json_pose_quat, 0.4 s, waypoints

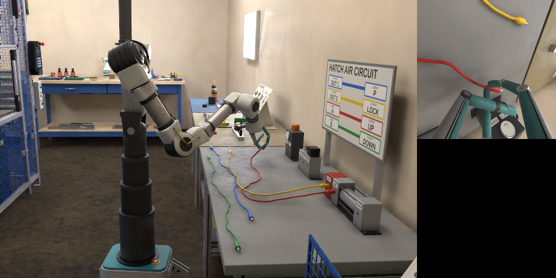R 566 201 62, 25 54 -81, 35 73 59, 35, tips 0 53 154, 7 5 200, -8 6 200. Base. Camera 402 -1666 545, -5 97 -23, 100 5 1
{"arm": {"position": [0.566, 0.201, 0.062], "rotation": [0.066, 0.209, 0.927, 0.305], "gripper": 0.035, "thumb": [0.000, 0.053, 0.154], "index": [0.007, 0.005, 0.200], "middle": [-0.008, 0.006, 0.200]}, "base": [0.000, 0.000, 0.000]}

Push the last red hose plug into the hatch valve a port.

{"arm": {"position": [0.596, 0.118, 0.063], "rotation": [0.130, 0.456, 0.846, 0.245], "gripper": 0.050, "thumb": [0.000, 0.053, 0.155], "index": [-0.021, 0.003, 0.189], "middle": [0.020, 0.002, 0.189]}}
